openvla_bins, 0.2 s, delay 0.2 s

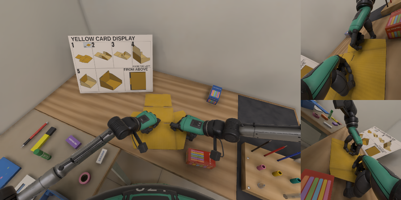R 132 154 604, -22 51 83, -85 -52 9, 27, tips 17 18 107, 16 75 107, 6 44 74, -10 40 66, -21 39 60. L 11 135 631, 16 51 85, -74 63 -24, 0, tips 18 -38 106, 19 -56 108, 6 -43 75, -10 -40 66, -21 -39 60. Base. Head 0 49. Camera 575, 0 -63 -78

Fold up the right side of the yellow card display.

120 124 122 129 126 130 62 128 128 128 129 124 128 128 128 128 128 128 128 128 128 128 128 128 128 128 128 128 5 128 128 128 128 128 128 128 128 128 128 128 128 128 128 128 128 128 128 128 128
